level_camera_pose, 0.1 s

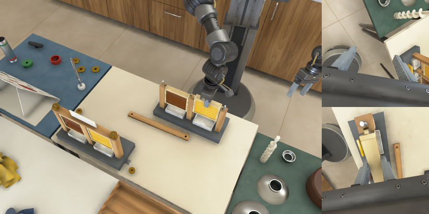R 197 1001 735, 0 100 0, -47 0 -88, 26. L 610 1022 796, -27 93 -26, -86 -36 -36, 86. Base. Camera 1210, -1 82 58, 100 1 0
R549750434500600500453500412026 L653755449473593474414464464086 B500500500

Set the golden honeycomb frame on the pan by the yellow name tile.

R549754434500600500453500412020
